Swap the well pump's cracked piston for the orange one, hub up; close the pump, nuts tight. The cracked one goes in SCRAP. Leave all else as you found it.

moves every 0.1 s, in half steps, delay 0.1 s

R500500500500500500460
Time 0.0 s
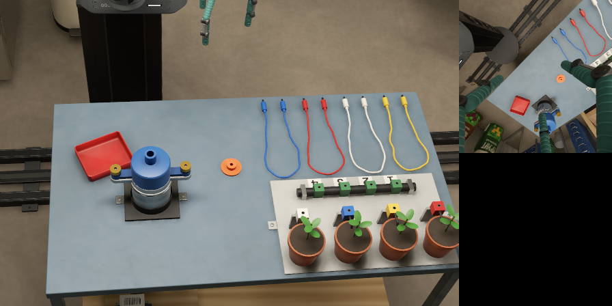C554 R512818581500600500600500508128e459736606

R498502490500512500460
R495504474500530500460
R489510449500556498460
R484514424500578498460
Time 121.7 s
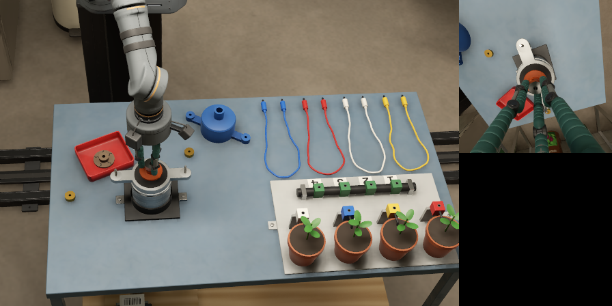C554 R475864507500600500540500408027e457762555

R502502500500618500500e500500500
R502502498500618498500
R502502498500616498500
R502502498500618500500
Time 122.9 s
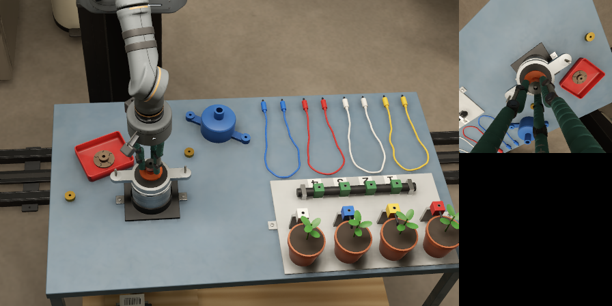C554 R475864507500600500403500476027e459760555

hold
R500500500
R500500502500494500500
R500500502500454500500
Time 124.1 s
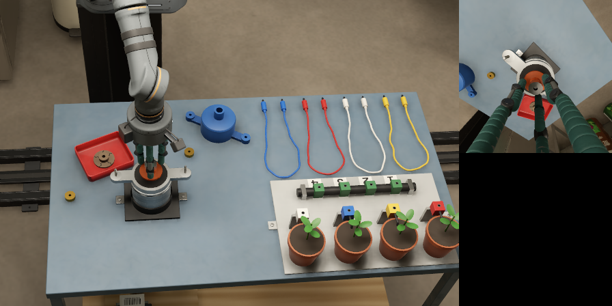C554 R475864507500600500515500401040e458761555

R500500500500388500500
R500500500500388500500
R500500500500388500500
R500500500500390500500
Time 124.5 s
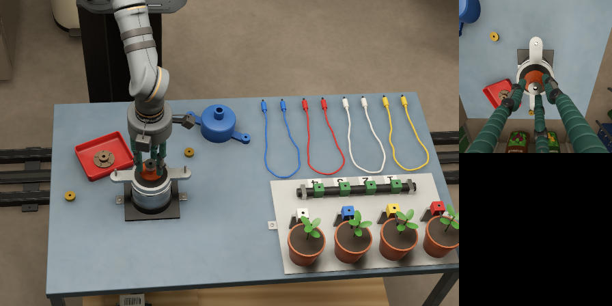C554 R475864507499600500577500436040e457762555

R500500500500390500500
R500500500500388500500
R500500500500390500500
R500500500500388500500e488510502
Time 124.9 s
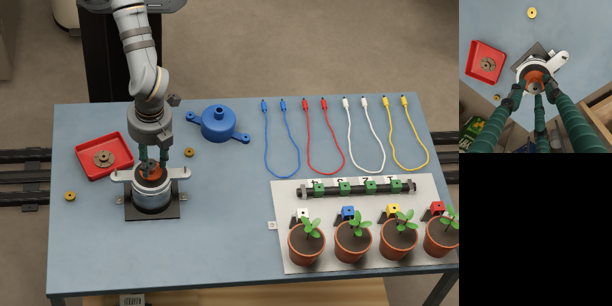C554 R475864507500600500597500524040e456762556

R500500500500388500500
R498500500500390500500
R500498500500390500500
R502500500500388502500
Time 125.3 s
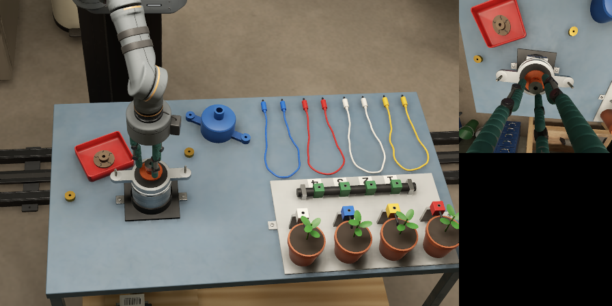C554 R475864507500600500548500587040e454764556

R500500500500396502481
R500500500500436500500
R500500500500476500500
hold
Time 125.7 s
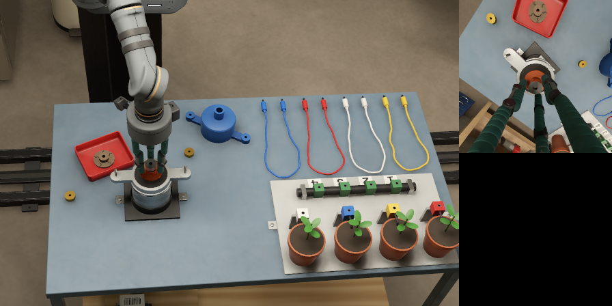C554 R475863507500600500490500600034e454764556

hold
hold
hold
R502500500500500500492
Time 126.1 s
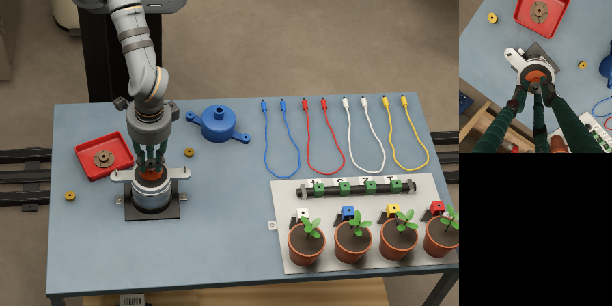C554 R475863507500600500490500599028e454764556

R502500500500508500500
R502500500500550498500
R502500500500596498500
R502500500500616500500
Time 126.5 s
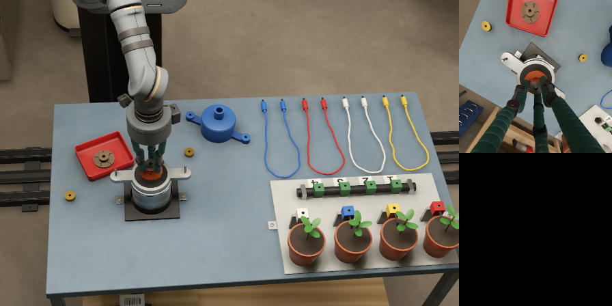C554 R475863507500600500505500600027e454764556

R502500500500620498500
R502500500500620498500
R502500500500620498500
R502500500500620498500
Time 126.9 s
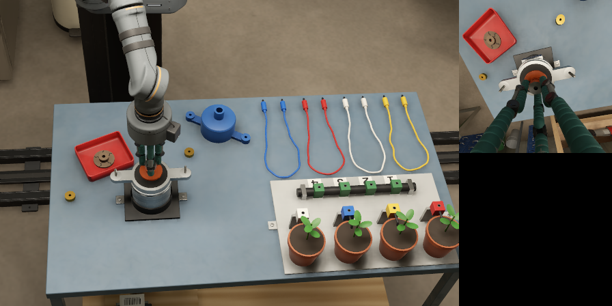C554 R475863507499600500586501550027e455763556

R502500500500622498500
R502500500500622498500
R502500498500620498500
R502500498500622498500e498500500
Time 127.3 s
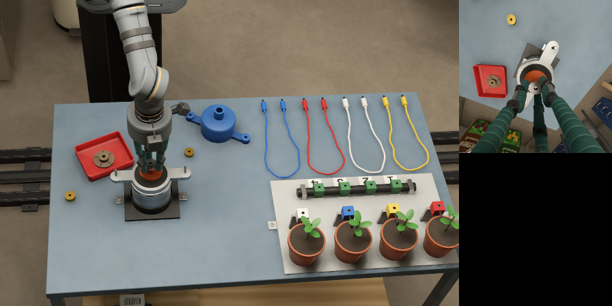C554 R475864507499600500593501463027e456762555

R502500498500620498500
R502500498500620498500
R502500498500620498500
R500500498500620498500
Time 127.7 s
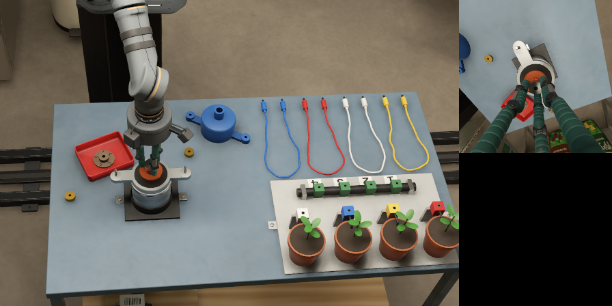C554 R475864507500600500530501404027e457762555

R500500498500622498500
R500500498500622500500
R500500498500622500500
R500500500500620500500
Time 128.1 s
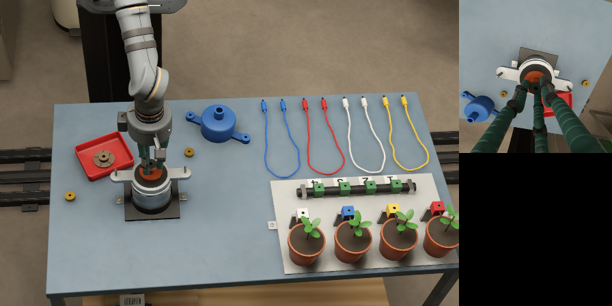C554 R475864507500600500444500417027e458761555

R500500500500612500500
R500500500500570500500
R500500500500526500500
hold
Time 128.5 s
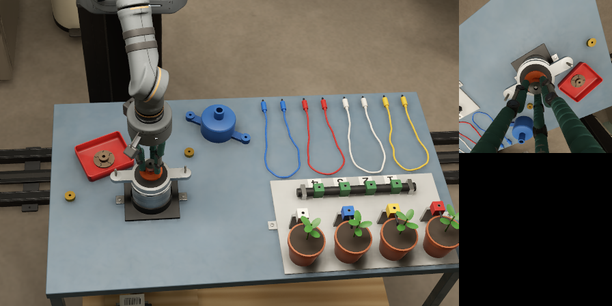C554 R475864507500600500405500469027e460760555

hold
R500500500500500500513
hold
hold
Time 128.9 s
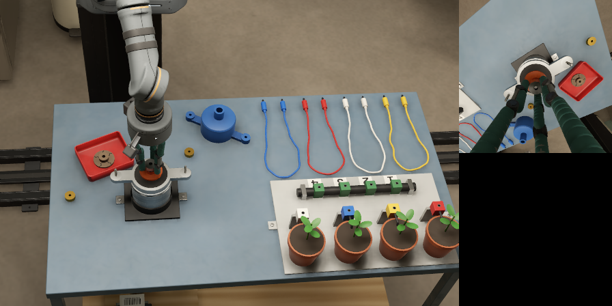C554 R475864507500600500405500469031e460760555

hold
R500500500500492500500
R500500500500450500500
R500500500500404500500e486504501
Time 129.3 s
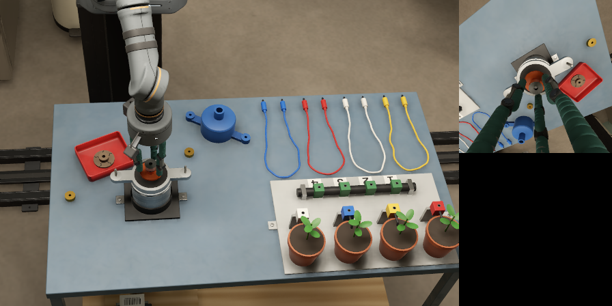C554 R475864507500600500407500463040e460760555

R500500500500382500500
R498500500500380500500
R500500500500380500500
R502500500500380500500
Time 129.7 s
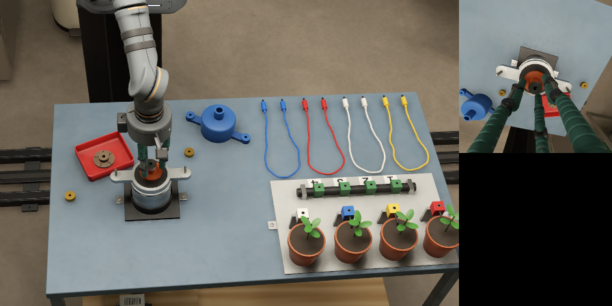C554 R475864507500600500457500410040e458761555

R500500500500380500500
R498500500500378500500
R498500500500380500500
R502500500500380500500
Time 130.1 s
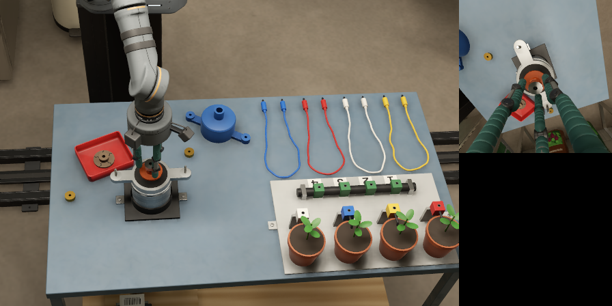C554 R475864507499600500544500410040e457762555

R500500500500380500500
R500500500500378500500
R500500500500378500500
R500500500500380500500
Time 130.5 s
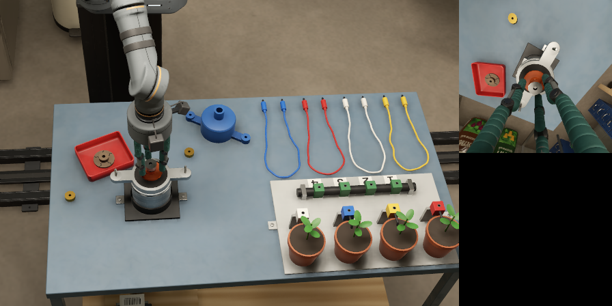C554 R475864507500600500599500490040e456762556

R500500500500380500500
R500500500500380500500
R500500500500380502500
R500500500500380502500
